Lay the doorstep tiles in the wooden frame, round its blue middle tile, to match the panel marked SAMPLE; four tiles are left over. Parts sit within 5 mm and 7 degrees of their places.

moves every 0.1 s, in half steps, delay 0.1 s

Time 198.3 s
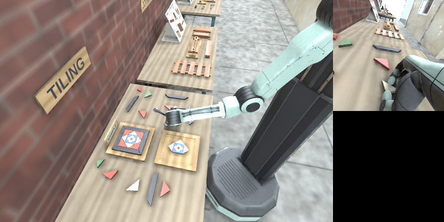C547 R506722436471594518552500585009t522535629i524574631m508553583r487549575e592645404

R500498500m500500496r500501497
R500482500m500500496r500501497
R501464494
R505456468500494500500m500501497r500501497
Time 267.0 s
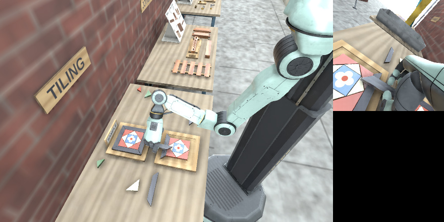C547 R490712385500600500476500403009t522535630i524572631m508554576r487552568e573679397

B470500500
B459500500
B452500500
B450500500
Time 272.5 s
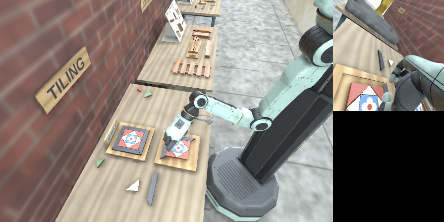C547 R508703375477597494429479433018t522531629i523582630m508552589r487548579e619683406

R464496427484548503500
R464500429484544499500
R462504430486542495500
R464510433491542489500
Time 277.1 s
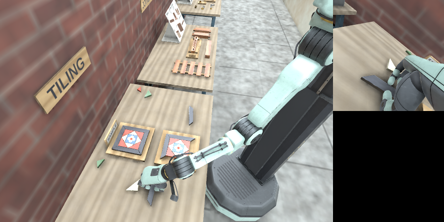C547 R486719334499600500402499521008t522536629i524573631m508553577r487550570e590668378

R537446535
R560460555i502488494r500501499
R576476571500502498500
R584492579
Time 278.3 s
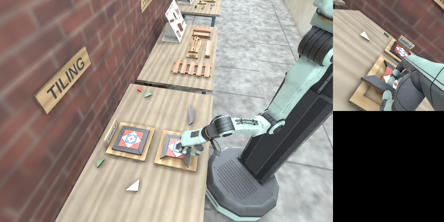C547 R530710375499600499403499523008t522536629i524573631m508553576r487551567e634685406

R520518520
R507510509
hold
hold
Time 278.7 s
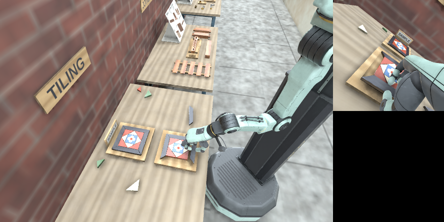C547 R536713381500600499403500524008t522536629i524573631m508553576r487551567e642685409

R500500500
R500504500
R500508502
R498510504
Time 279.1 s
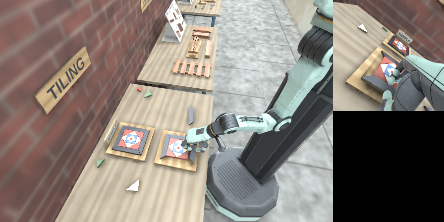C547 R536714381500600500403500524008t522536629i524573631m508553576r487551567e642685409

R498510502
R500512502
R498510502
R496506502
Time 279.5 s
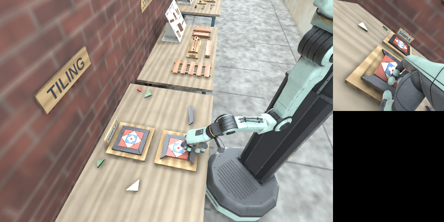C547 R536716381500600500403500524008t522536629i524573631m508553576r487551567e642685409

R494502501
R492502501
R492502501
R494500501
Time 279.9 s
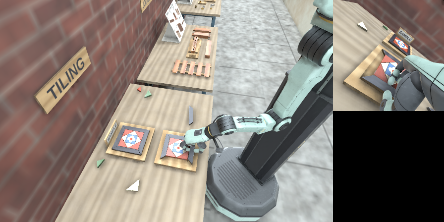C547 R534717381500600500403500524008t522536629i524573631m508553576r487551567e641685409

R496500500
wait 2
R500500500t500511495i502489494m500501500
Rt500505498i501495498
Rt500499500i500500501m500499500
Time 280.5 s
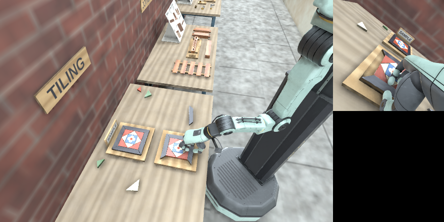C547 R533717381500600500403500524009t522536629i524573631m508554576r487551567e641685409

Ri500501500m500499500
Rt500499500
Rt500498500i500502500
Rt500497500i499505500m500499505r500498504
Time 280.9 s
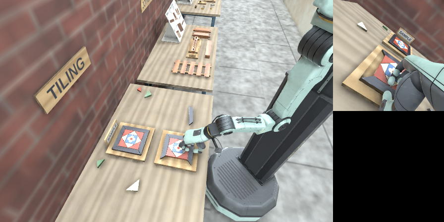C547 R533717381500600500403500524010t522535629i524574631m508553576r487551567e641685409

Rt500498500m500498508r500497507
Rt500501500m500500507r500499506
Rt500501500i500502500m500500504r500500504
Ri500502499r500500502
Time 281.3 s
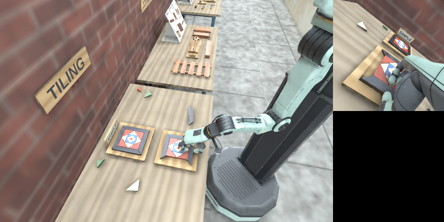C547 R534717381500600500403500524013t522533629i523578631m508552583r487549574e641685409

hold
Ri500500499m500500502r500500502
Ri500499500m500500503r500500503
R500498500m499501504r500500503
R500486502r500499503
R497468506500498502500t500499499i500501500m500500502
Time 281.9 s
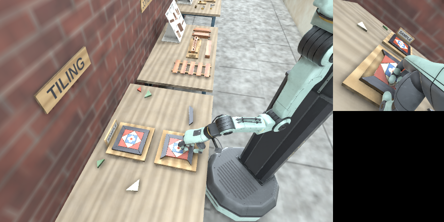C547 R534717382500600500403500524013t522533629i523579630m508552588r487549578e641685408

R486458525499498512500t500497499i500503500r500500501
R470454550496498524500t500497500m500500501
R463458575497496532500
R462464591501494534500
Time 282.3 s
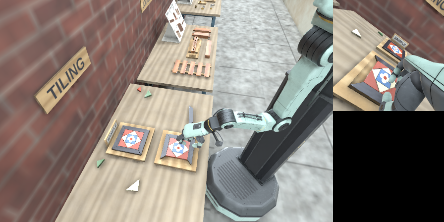C547 R528707389487599497403488522017t522531628i523582630m508552589r487548580e645685409

R469476600506496529500
R483486605508498521500
R497494606509498511500
R513502605510496499500
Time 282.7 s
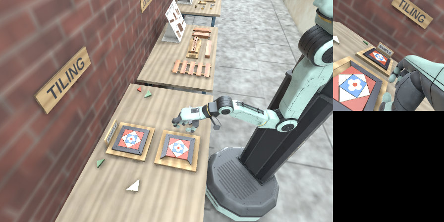C547 R522702411470595500406470517017t522531629i523582630m508552589r487549580e650684406

R525510603509496489500
R540522598506498476500
R552532593501496468500
R552540577497496468500
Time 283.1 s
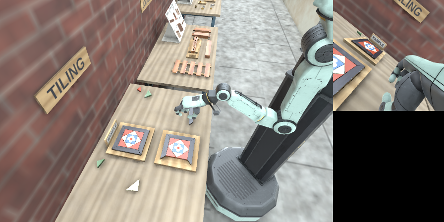C547 R530706434481598503403481513017t522531629i523582630m508552589r487549580e645685404

R543546556496498472500
R529542535498498480500
R515534515499498488500
R506520504
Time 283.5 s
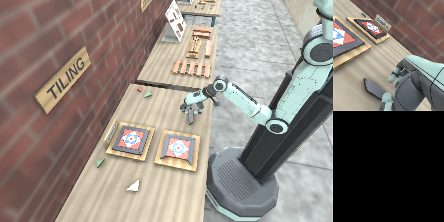C547 R539715445498600500401498511017t522531629i523582630m508552589r487549580e641685405

R502506502500502498500
hold
hold
R500508500
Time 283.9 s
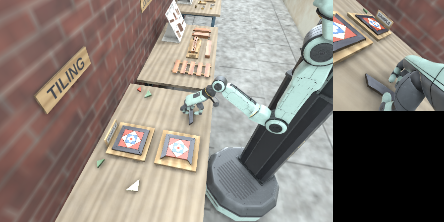C547 R539717445500600500401500511017t522531629i523582630m508552589r487549580e641685405

R498518502
R498520502
R500516502
R500512500
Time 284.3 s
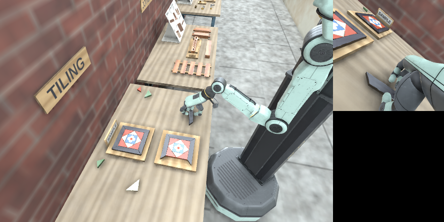C547 R539720445500600500401500511017t522531629i523582630m508552589r487549580e641685405

R500508500
hold
hold
R500500500t500502500i500498500
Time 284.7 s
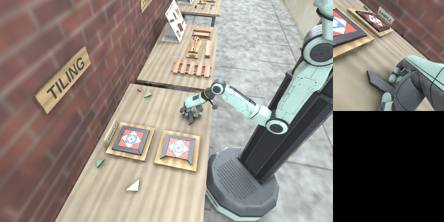C547 R539722445500600500401500511017t522531629i523582630m508552589r487549580e642685405

Rt500505500i500495500
hold
Ri500495500
Rt500502500i501495500
Ri501495500
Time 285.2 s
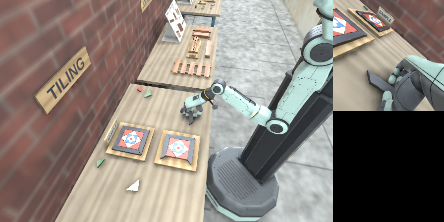C547 R539722445500600500401500511011t522535629i523577630m508552589r487549580e642685405

Rt500497500i501495500
Rt500498500i500499500
Rt500503498i500497498m500500499r500500499
Rm500500497r500500497
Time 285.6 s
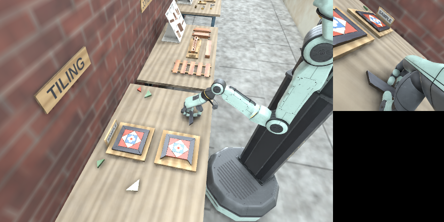C547 R539722445500600500401500511009t522534629i524572630m508552589r487549579e642685405

Rt500505499i500497499m500500496
Ri501495498m500500496r500500497
Rt501504498m500500497r500501497
Rt501506497i501493497m500500497
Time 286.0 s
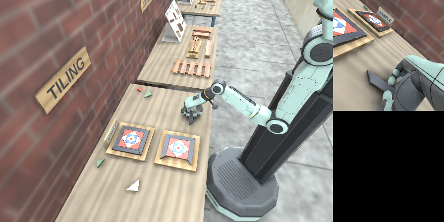C547 R539722445500600500401500511008t522536629i524573631m508553585r487549576e642685405

Rm500500497r500501497
R500498500
R500482500t501507497i502492496m500500498r500500498
R498464496500498500500
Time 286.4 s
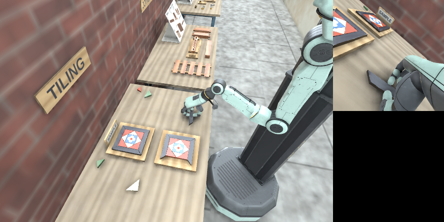C547 R539720445500600500401500511008t523536629i524573631m508553582r487550573e641685405

R492452473500486500500t501509496i502490495m500501498r500501498
R485450446500472498500
R475462418500458498500t500510495i501490495m500501498r500501498
R467476397498448500500
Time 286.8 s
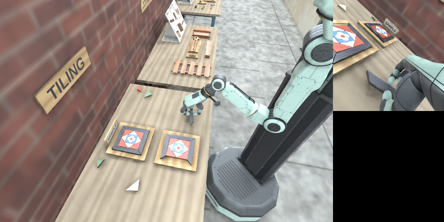C547 R536710434500600501400500491008t523536629i524573631m508554579r487551570e637685407

R465488389498442500500t501512495i502488495m500500498r500500498
R466496387498440500500
R466500385498440500500
R464500384498440500500t501513494i502488493m500500498r500501499
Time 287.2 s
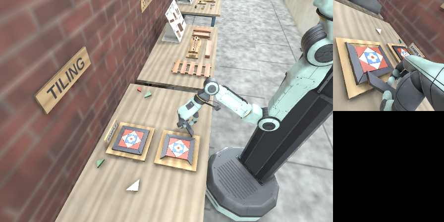C547 R529709413500600501411501454008t522536629i524573631m508554578r487551569e631685409

R464498384498440500500
R466498385496440500500
R466502387496440500500
R465504389498442502500
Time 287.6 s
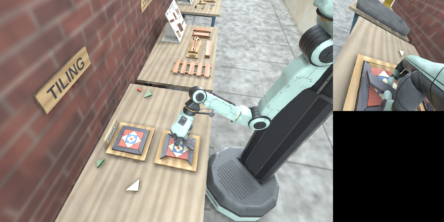C547 R521709387501600501441501419008t522536630i524573631m508554576r487552568e617683409

R470506403498450502500
R477510422496458500500
R484514448496472500500
R492516471498486500500
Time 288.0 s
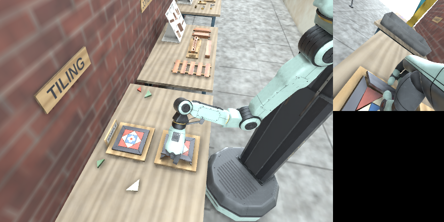C547 R515711368500600501473501404008t522536630i524573631m508554576r487552568e601678405

R497510488498494502500
hold
R500500500500500500500
hold
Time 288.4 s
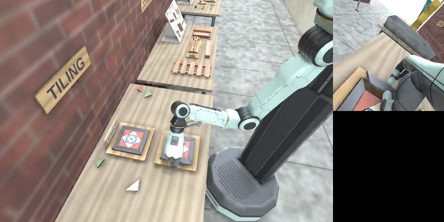C547 R514713366500600500477500403008t522536630i524572631m508554576r487552568e599677404

hold
R500504500500498500500
R502508500
R502510500500496500500
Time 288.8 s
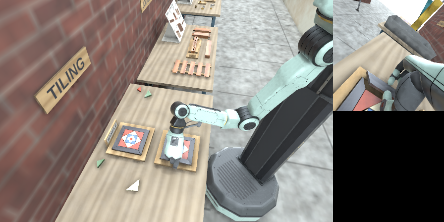C547 R514714366500600500478500403008t522536630i524572631m508554576r487552568e599677404

R500510500
R498510500
R500510502
R502506504
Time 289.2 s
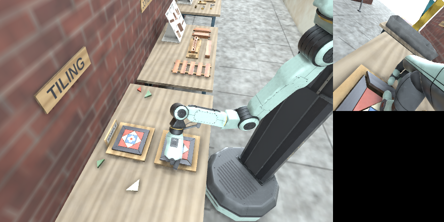C547 R514716366500600500479500402008t522536630i524572631m508554576r487552568e599677404

R501504506
R501502508
R503502508
R501500508
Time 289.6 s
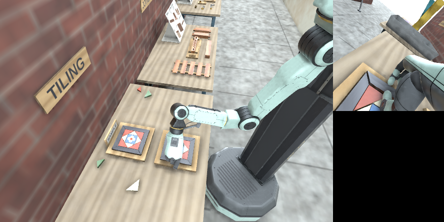C547 R515717367500600500479500402008t522536630i524572631m508554576r487552568e600678405

R502500504
hold
hold
R500500500t500512494i502488494r500500499
Rt500506497i501494497
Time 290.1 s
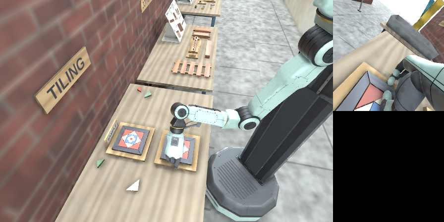C547 R515717368500600500479500402008t522536630i524572631m508554576r487552568e600678405

Rt500499500i500499500r500500501
Ri500501500r500500501
Rt500499500
Rt500498500i499504500m500499502r500499502
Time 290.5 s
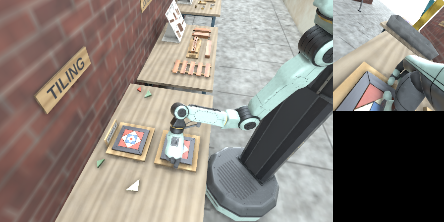C547 R515717368500600500479500402009t522535630i524572631m508554576r487552568e600678405

Rt500497499i499506499m500499507r500498505
Rt500499499r500499506
Rt500501500m500500507r500499507
Rt500502500m500500507r500499506
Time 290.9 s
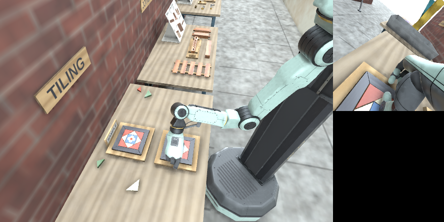C547 R515717368500600500479500402014t522532629i523578630m508552582r487550573e600678405

Rm500500506r500498505
hold
hold
R500488500m500500501
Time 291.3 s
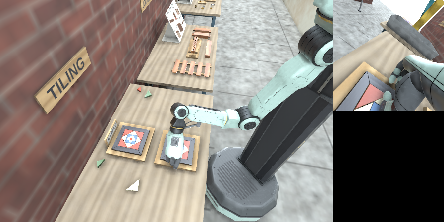C547 R515717368500600500479500402012t522534629i523579630m508552589r487548579e600678405

R500470502t500499500
R493452513496498504500t500495500i499504500
R479440534489496507500t500492500i499507500
R463440559483494513500t500491500i499510500
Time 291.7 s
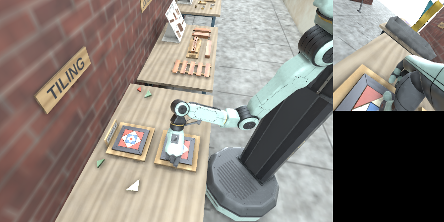C547 R514711369499600499480499402014t522533629i523580630m508552589r487548580e599677405

R449446582476492518500t500493500i499507500
R442456595472490522500
R439462601472490524500
R439468601474490524500
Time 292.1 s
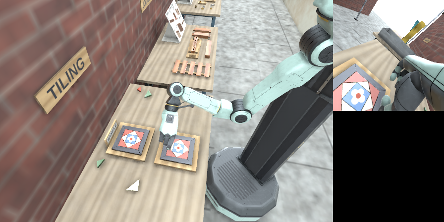C547 R504699385486597481487480403028t522524629i522589630m508552590r487548580e592674414

R437472601474490526500
R442478591476492524500
R451482578480494520500
R458486569482496519500
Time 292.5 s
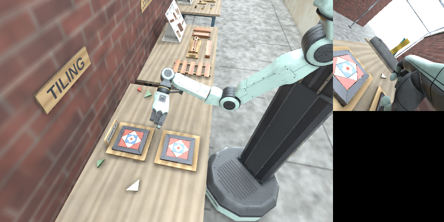C547 R488692408470586458502457410029t522523629i522590630m508552590r487548580e578663431

R463488561485496517500
R467490553489496515500
R470492548489498513500
R474494540491498511500
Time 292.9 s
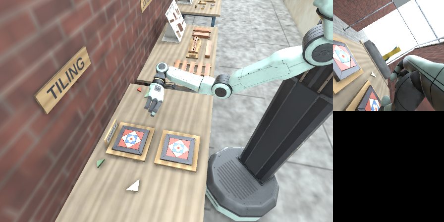C547 R480689419462577448510448415029t522523629i522590630m508552590r487548580e572654439

R481496529495498510500
R491498515497500506500
hold
R500500500
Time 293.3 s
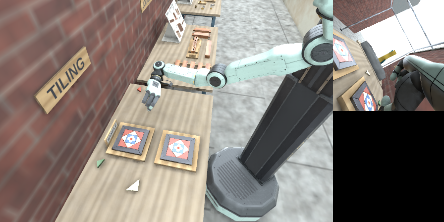C547 R476688426457570443515443419029t522523629i522590630m508552590r487548580e566645445

hold
hold
hold
hold
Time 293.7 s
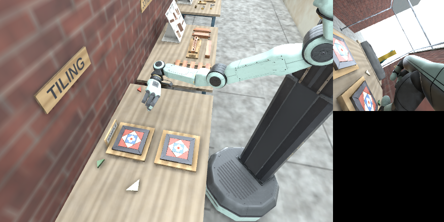C547 R476688426457571444515444419029t522523629i522590630m508552590r487548580e566645445

hold
hold
hold
hold
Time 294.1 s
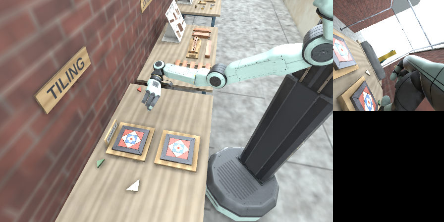C547 R476688426457571444515444419029t522523629i522590630m508552590r487548580e566645445

done
